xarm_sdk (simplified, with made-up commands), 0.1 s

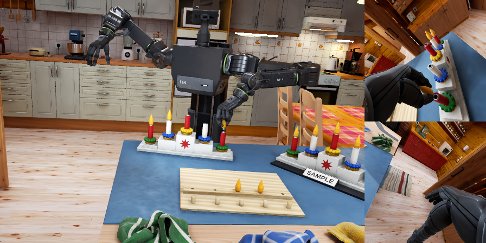R 494 -282 336, 0 0 -100, 100 0 0, 81, tips 13 -10 103, 18 89 104, 3 90 105, -11 90 102, -24 88 86. L 392 251 142, 1 0 -100, -73 68 0, 10, tips 13 -28 104, 20 -51 106, 5 -51 105, -8 -35 47, -18 -35 43. Base. Camera 1595 601 480, -88 -39 -26, -42 90 7
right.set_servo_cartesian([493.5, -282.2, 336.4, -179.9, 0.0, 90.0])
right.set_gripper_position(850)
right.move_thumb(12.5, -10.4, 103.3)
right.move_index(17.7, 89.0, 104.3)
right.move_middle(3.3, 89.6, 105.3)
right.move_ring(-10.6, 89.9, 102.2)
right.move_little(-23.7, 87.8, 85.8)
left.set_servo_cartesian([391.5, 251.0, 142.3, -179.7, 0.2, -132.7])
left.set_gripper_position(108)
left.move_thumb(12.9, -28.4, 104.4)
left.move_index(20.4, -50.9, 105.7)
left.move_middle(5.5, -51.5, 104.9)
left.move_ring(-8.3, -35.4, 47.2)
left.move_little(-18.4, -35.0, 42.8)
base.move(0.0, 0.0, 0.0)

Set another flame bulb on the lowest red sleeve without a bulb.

right.set_servo_cartesian([493.5, -282.0, 336.5, -179.9, 0.0, 90.0])
left.set_servo_cartesian([391.3, 251.5, 140.9, -178.8, -0.6, -132.8])
left.set_gripper_position(0)
left.move_thumb(13.7, -42.8, 99.6)
left.move_index(18.8, -43.1, 103.2)
left.move_middle(5.2, -44.6, 102.1)
left.move_ring(-8.4, -34.7, 47.7)
left.move_little(-18.1, -35.0, 42.7)
